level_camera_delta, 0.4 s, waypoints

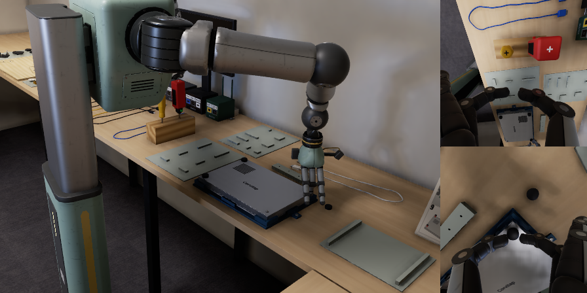R 286 704 1226, 1 100 -1, 4 -1 -100, 16, tips 0 -18 129, 23 100 132, 0 17 131, -23 102 130. L -169 496 1646, 0 100 0, 86 0 51, 12, tips 0 16 129, 23 -103 129, 0 -14 130, -23 -103 129. Base. Camera 1532, 1 42 91, 100 -2 0

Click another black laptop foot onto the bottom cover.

R500500500500500500489t500504500i500503498m500493500r500501500 L500500500500500500501t500500500i500500500m500500500r500500500 B500500500
